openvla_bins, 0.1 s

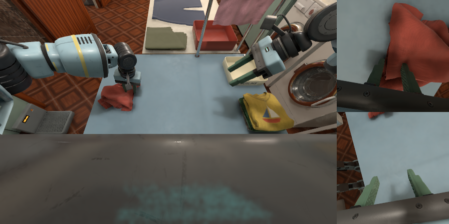R 232 -132 403, -57 30 77, 16 -87 46, 61. L -204 -118 603, -20 44 88, -98 -9 -18, 35. Base. Head 0 63. Camera 1318, 0 -45 -89

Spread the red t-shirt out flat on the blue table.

128 128 128 128 128 128 141 127 128 129 128 128 128 82 128 128 128 128 128
